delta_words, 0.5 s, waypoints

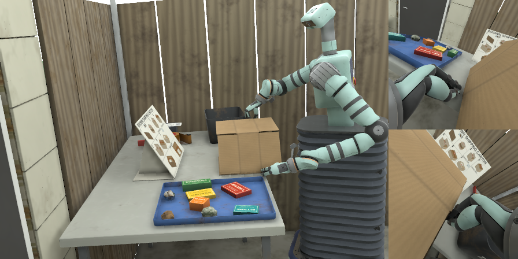R 259 512 2024, -1 100 0, -100 -1 4, 0, tips 10 37 102, 20 40 105, 2 42 106. L 253 643 1652, -58 41 70, 77 0 64, 0, tips 11 -36 102, 20 -41 105, 3 -41 106. Base. Camera 660, -2 25 97, 100 8 0

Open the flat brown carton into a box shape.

R right 2 down 3 away 36 tipaway 0t500500500i500500500m501497499 L right 0 tipaway 0t500499500i499501499m500500499 B500500500
